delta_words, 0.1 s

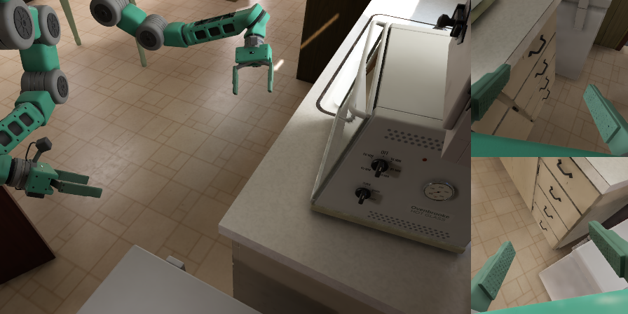R -363 679 559, 74 62 27, 60 -41 -69, 104. L 50 677 954, -5 57 -82, -95 24 22, 104. Base. Camera 752, 0 72 69, 100 1 0

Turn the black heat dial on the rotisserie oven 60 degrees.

R near 1 tipaway 0 L near 1 B495443544
